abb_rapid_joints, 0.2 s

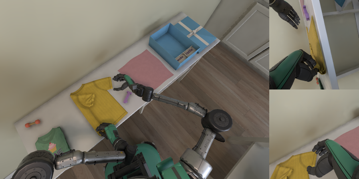R joints 110 69 -98 114 44 -22 118, 642 -146 78, 30 82 -49, 94 -35 1, 50, tips 15 14 124, 21 79 125, 4 79 125, -12 79 122, -28 81 109. L joints 135 -1 -113 125 65 -112 78, 423 31 34, 34 78 -52, -92 39 -1, 0, tips 15 -42 122, 21 -57 124, 4 -56 124, -12 -54 122, -27 -56 109. Torso joints 107. Base. Camera 339 -132 759, 31 -15 -94, -42 -91 1
T_ROB_R: MoveAbsJ [109.5,69.5,-98.2,114.2,44.4,-22.1,117.9], vmax, fine, tool0;
T_ROB_R: g_MoveTo 49.8;
T_ROB_R: Set_thumb [14.5,14.4,124.4];
T_ROB_R: Set_index [21.2,79.1,125.4];
T_ROB_R: Set_middle [3.7,79.4,125.3];
T_ROB_R: Set_ring [-12.5,79.2,122.0];
T_ROB_R: Set_little [-27.9,81.2,109.5];
T_ROB_L: MoveAbsJ [135.5,-1.5,-112.9,124.9,64.9,-112.3,77.9], vmax, fine, tool0;
T_ROB_L: g_MoveTo 0.0;
T_ROB_L: Set_thumb [15.5,-42.4,121.7];
T_ROB_L: Set_index [20.5,-57.0,124.4];
T_ROB_L: Set_middle [4.1,-56.3,124.2];
T_ROB_L: Set_ring [-12.4,-54.0,121.7];
T_ROB_L: Set_little [-27.4,-56.0,109.2];
Set_torso [106.7];
Set_base [0.0,0.0,0.0];

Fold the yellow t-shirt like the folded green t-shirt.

T_ROB_R: MoveAbsJ [109.9,69.6,-98.2,114.4,44.8,-22.3,117.7], vmax, fine, tool0;
T_ROB_R: Set_thumb [14.6,14.8,124.4];
T_ROB_R: Set_index [21.1,78.5,125.4];
T_ROB_R: Set_middle [3.8,78.9,125.2];
T_ROB_R: Set_ring [-12.5,78.9,122.1];
T_ROB_R: Set_little [-27.9,80.9,109.4];
T_ROB_L: MoveAbsJ [134.2,-3.2,-113.1,123.7,63.9,-114.8,76.7], vmax, fine, tool0;
T_ROB_L: g_MoveTo 0.6;
T_ROB_L: Set_thumb [15.6,-45.3,120.6];
T_ROB_L: Set_index [20.4,-53.4,123.2];
T_ROB_L: Set_middle [4.1,-56.0,124.1];
Set_torso [105.3];
